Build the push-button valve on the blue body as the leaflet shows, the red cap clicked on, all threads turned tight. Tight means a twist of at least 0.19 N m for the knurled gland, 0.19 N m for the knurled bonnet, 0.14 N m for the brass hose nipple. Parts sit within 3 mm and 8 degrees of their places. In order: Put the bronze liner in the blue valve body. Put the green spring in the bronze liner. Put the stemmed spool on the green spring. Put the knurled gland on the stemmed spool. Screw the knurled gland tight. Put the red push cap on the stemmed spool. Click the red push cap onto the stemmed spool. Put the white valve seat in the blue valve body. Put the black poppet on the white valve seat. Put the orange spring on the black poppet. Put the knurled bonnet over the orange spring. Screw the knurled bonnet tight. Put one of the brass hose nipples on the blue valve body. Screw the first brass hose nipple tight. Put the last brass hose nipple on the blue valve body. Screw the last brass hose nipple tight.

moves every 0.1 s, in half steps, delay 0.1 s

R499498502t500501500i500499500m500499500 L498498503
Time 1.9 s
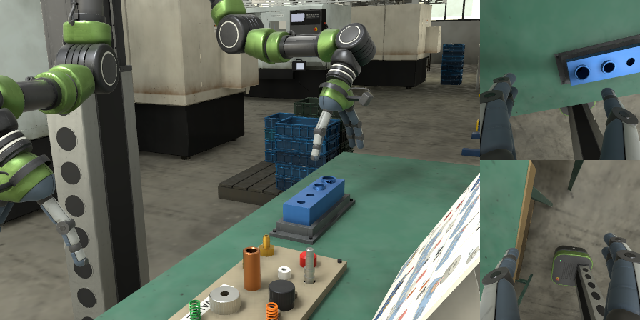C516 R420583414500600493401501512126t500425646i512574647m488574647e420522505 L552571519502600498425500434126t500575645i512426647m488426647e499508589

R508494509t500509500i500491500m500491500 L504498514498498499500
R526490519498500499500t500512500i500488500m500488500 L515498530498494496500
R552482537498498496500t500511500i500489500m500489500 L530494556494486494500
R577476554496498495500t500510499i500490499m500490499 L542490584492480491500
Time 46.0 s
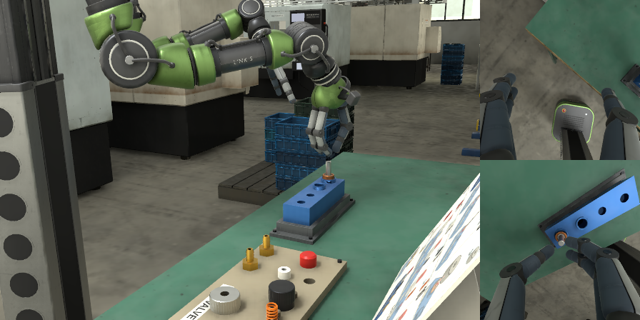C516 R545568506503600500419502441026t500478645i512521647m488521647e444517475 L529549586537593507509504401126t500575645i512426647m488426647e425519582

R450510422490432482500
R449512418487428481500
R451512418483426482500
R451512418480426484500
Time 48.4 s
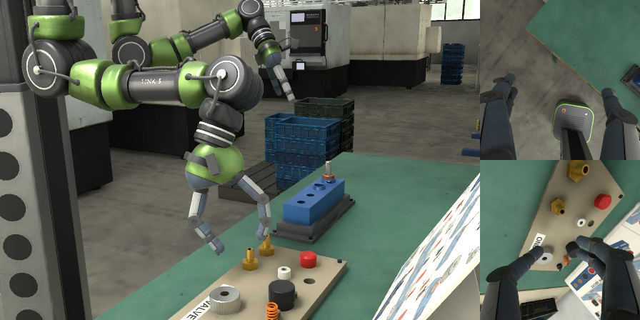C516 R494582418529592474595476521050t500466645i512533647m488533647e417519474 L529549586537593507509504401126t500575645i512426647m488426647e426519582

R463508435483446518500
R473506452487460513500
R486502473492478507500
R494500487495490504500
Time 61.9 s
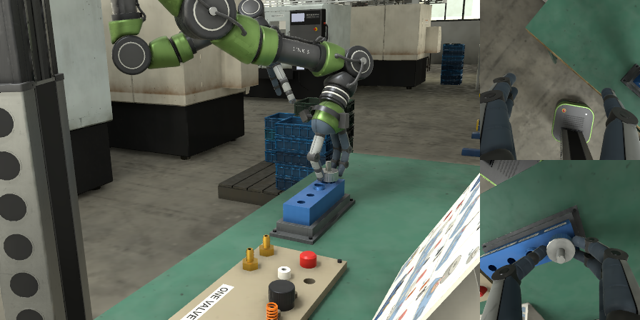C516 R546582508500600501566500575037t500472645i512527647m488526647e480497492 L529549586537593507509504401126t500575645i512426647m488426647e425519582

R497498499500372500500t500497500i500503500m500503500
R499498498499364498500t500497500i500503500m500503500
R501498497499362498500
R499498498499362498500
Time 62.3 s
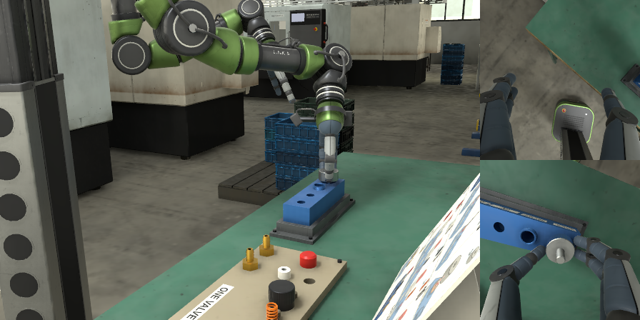C516 R546582508499600501493499600043t500469645i512530647m488530647e468506491 L529549586537593507509504401126t500575645i512426647m488426647e425519582

R499498498499364498500i500501500m500502500
R499498498499364498500m500501500
R499498498501364497500t500499500
R497498499501364497500
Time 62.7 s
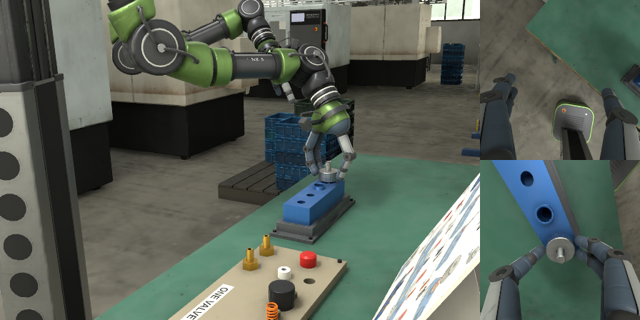C516 R546581508499600500421499562045t500469645i512530647m488531647e454513484 L529549586537593507509504401126t500575645i512426647m488426647e425519582

R497500499501368497500
R500500500501376497500
R502498499501408497500
R502498499501450497500
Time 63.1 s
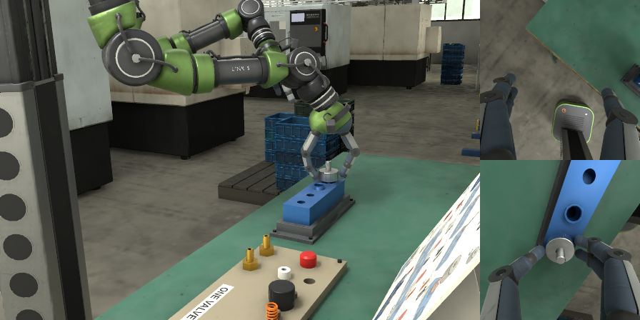C516 R546582508499600500400499493045t500468645i512531647m488531647e447516479 L529549586537593507509504401126t500575645i512426647m488426647e425519582

R499498498501482497500
hold
R497498499
Rt500501500i500498500m500498500
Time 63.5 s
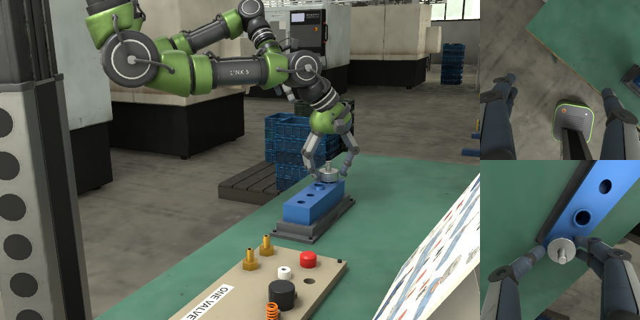C516 R546581508500600501401500485045t500468645i512530647m488531647e447516478 L529549586537593507509504401126t500575645i512426647m488426647e425519582

Rt500505500i500495500m500495500
R496500499500502500500
R496500499500508500500t500505500i500496500m500496500
R497500499500518500500t500503499i500496499m500496499
R497500499500546500500t500513496i500489497m500489497
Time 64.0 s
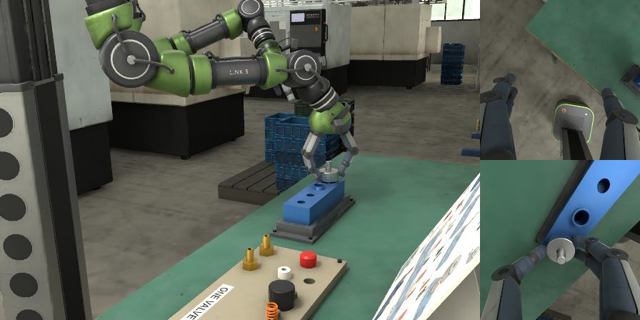C516 R546581508500600501401500489038t500472645i512527647m488527647e447516479 L529549586537593507509504401126t500575645i512426647m488426647e425519582

R497500499499580503500t500521492i500483495m500483495
R497498499499610503500t500519493i500485495m500484495
R497498499498626501500t500520493i500485495m500484495
R497498499497634499500t500518494i500486496m500485496
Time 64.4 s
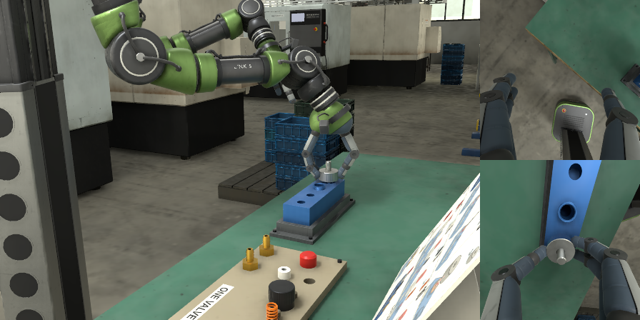C516 R546582508499600501406498535034t500474644i512525646m488525646e449515481 L529549586537593507509504401126t500575645i512426647m488426647e425519582

R497498499497638499500
R497498499498638501500
R497498499498638501500
R496498499498638501500t500517495
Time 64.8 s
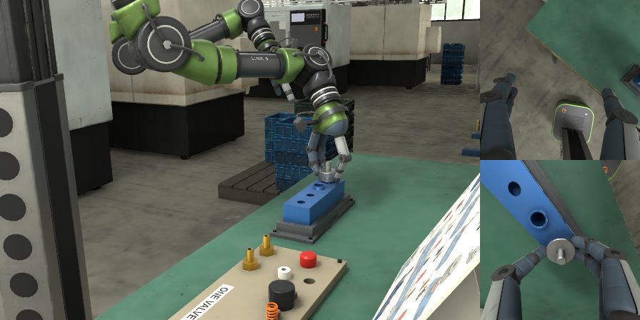C516 R546582508500600501472499596034t500474644i512525646m488525646e463508489 L529549586537593507509504401126t500575645i512426647m488426647e425519582

R496498499499638503500m500486496
R496498499499638503500
R496496499499638503500
R496496499499618503500
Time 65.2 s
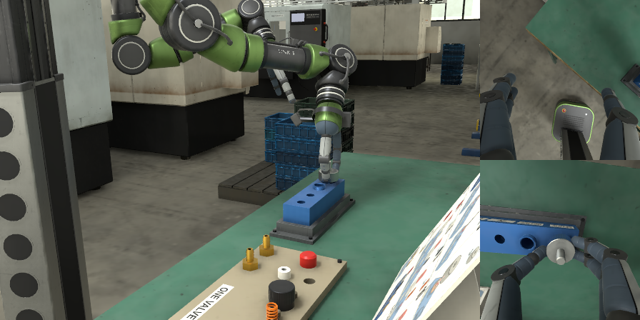C516 R545582508501600500552499585034t500474644i512525646m488525646e477499492 L529549586537593507509504401126t500575645i512426647m488426647e425519582

R496496499501574502500
hold
R495496498501508502500
Ri500487497
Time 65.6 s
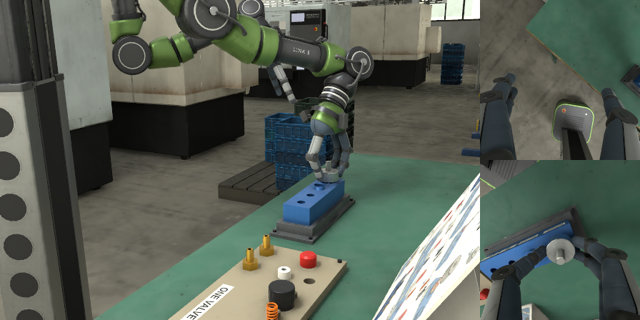C516 R545582508500600500577500564034t500474645i512525646m488525646e482496492 L529549586537593507509504401126t500575645i512426647m488426647e425519582

hold
hold
R497498499500490500500t500509498i500493498m500492498
R497498499500472500500t500501500i500499500m500499500
R497498499502434499500t500499500i500501500m500501500
